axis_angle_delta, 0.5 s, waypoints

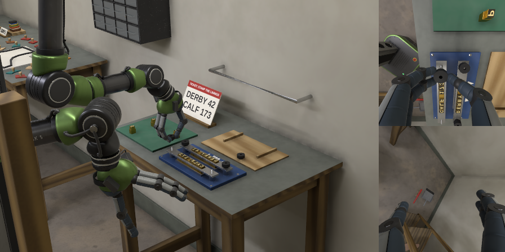R 361 -231 229, 67 -2 -74, 74 -2 67, 126, tips 0 -75 146, 12 74 147, -12 74 147. L 308 460 83, 0 0 -100, 80 60 0, 18, tips 0 17 145, 12 -18 146, -12 -16 146. Base. Camera 548 -1250 888, -10 91 -41, 100 9 -4

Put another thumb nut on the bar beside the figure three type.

right position: 0.0 0.0 0.0; index: 0.0 0.0 0.0; middle: 0.0 0.0 0.0
left position: 0.0 0.1 -1.4; gripper: 0.3; thumb: 0.0 -0.7 -0.2; index: 0.0 0.7 -0.2; middle: 0.0 0.6 -0.2
base: 0.0 0.0 0.0
